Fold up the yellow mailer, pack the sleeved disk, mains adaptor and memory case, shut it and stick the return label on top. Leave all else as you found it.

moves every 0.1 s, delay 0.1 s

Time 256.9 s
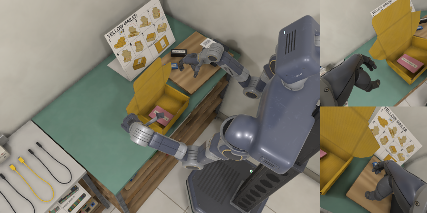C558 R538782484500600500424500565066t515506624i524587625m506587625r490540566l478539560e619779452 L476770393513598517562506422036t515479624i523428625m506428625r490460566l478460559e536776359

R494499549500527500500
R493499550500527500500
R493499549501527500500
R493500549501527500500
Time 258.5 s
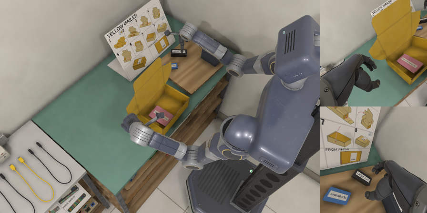C558 R531782530500600500502500600066t515506624i524587625m506587625r490540566l478539560e598762474 L476770393513598517562506422036t515479624i523428625m506428625r490460566l478460559e536776359

hold
R495499515500502500500
R491499529500504500500
R493499522500503500500
hold
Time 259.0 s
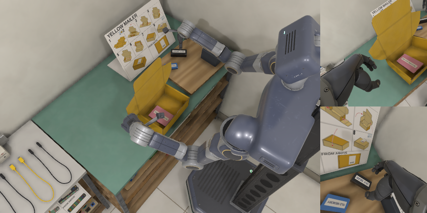C558 R529782536500600500505500600066t515506624i524587625m506587625r490540566l478539560e595758476 L476769393513598517562506422036t515479624i523428625m506428625r490460566l478460559e536776359

hold
hold
hold
hold
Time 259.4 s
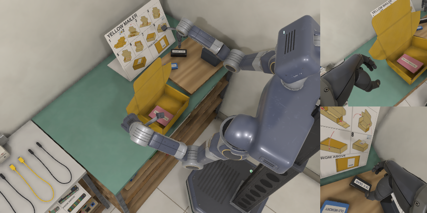C558 R528782538500600500505500600066t515506624i524587625m506587625r490540566l478539560e594757477 L476769393513598517562506422036t515479624i523428625m506428625r490460566l478460559e536776359

R501515500500501500500
R501529500
R501533500
R501530500500501500500
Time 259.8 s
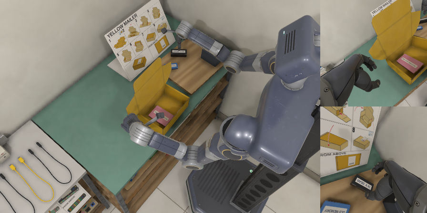C558 R528789538500600500506500600066t515506624i524587625m506587625r490540566l478539560e594759476 L476770393513598517562506422036t515479624i523428625m506428625r490460566l478460559e536776359

R502527499e504504498
R501523499
R501520500
R501517499
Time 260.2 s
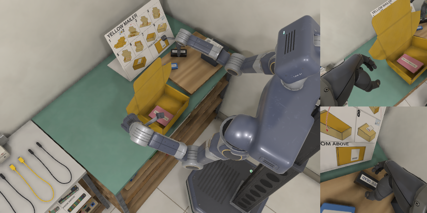C558 R529801538501600500507500600066t515506624i524587625m506587625r490540566l478539560e596761474 L476770393513598517562506422036t515479624i523428625m506428625r490460566l478460559e536776359

R501510499
hold
hold
hold
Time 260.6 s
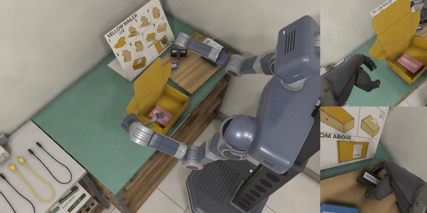C558 R528806538501600500507500600066t515506624i524587625m506587625r490540566l478539560e596762473 L476770393513598517562506422036t515479624i523428625m506428625r490460566l478460559e536776359

hold
hold
R501498500
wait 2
R501499499
hold
Rt500505500i500495500m500496500
Rt500512500i500487500m500488500
